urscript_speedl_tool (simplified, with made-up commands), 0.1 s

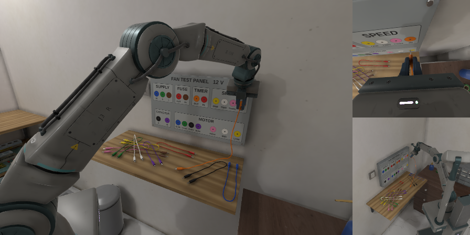R 276 181 667, 22 86 45, 90 0 -44, 9. Base. Camera 487, 1 34 94, 100 -2 0

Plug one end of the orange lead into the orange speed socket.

speedl(in_tool([0.018, 0.003, 0.006, 0.02, 0.00, -0.04]), a=5)
rq_move(255)
set_base([0.000, 0.000, 0.00])
